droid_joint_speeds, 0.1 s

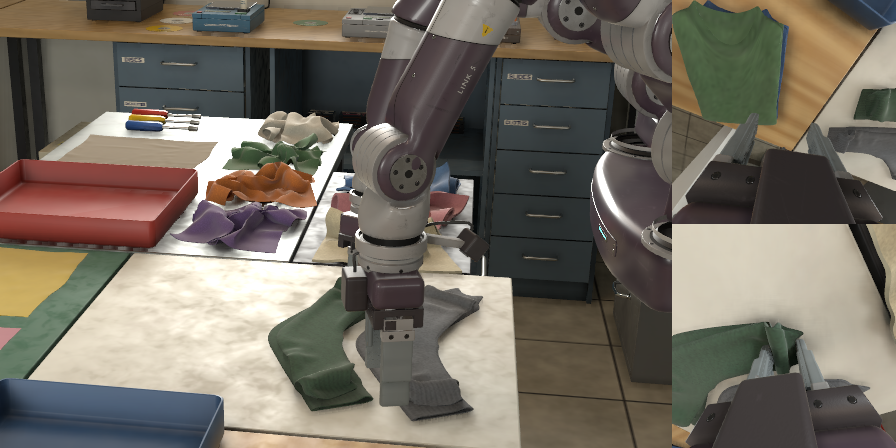R joints -5 54 7 104 20 14 15, 457 -137 815, 4 8 -100, -49 -87 -9, 36. L joints 27 33 3 114 0 29 -12, 393 359 943, 0 0 -100, 26 -96 0, 70. Torso joints 725. Base. Camera 336 1318 1456, 11 -93 -34, -99 -12 2

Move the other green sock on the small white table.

[-0.04, 0.09, -0.09, -0.09, -0.22, 0.15, 0.27, 0.71, 0.00, 0.00, 0.00, 0.00, 0.00, 0.00, 0.00, 0.25, 0.000, 0.000, 0.000, 0.00]
